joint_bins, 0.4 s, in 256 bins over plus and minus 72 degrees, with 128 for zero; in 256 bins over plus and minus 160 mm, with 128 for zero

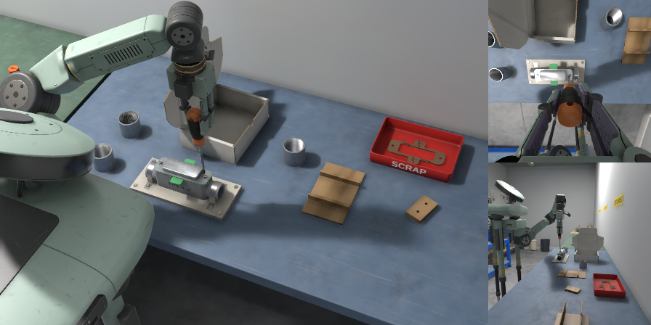R joints -58 119 54 107 50 110 -67, 571 -48 250, 1 0 -100, 1 -100 0, 31. Torso joints 590. Base. Camera -342 -640 1249, 61 32 -72, 43 -90 -5

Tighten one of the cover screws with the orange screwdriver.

128 128 129 128 128 128 128 0 128 128 128 128
